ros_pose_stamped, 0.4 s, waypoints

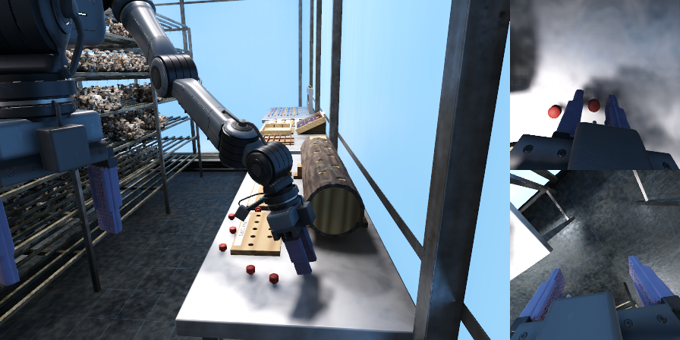R 546 -304 232, 0 0 -100, 0 -100 0, 94. L 648 79 26, 34 5 -94, 14 -99 0, 34. Base. Camera 860 -460 381, -49 83 -28, 86 50 -4
right_pose: {position: {x: 0.5463, y: -0.3045, z: 0.2317}, orientation: {x: 1.000, y: 0.000, z: 0.000, w: 0.000}}
right_gripper: {position: 0.0940}
left_pose: {position: {x: 0.6483, y: 0.0789, z: 0.0264}, orientation: {x: -0.982, y: -0.071, z: -0.172, w: 0.014}}
left_gripper: {position: 0.0337}
base: {forward: 0.0000, left: 0.0000, turn_left: 0.000}

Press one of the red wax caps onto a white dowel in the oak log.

right_pose: {position: {x: 0.5464, y: -0.3041, z: 0.2317}, orientation: {x: 1.000, y: 0.000, z: 0.000, w: 0.000}}
left_pose: {position: {x: 0.6487, y: 0.0790, z: 0.0267}, orientation: {x: -0.983, y: -0.071, z: -0.171, w: 0.013}}
left_gripper: {position: 0.0000}
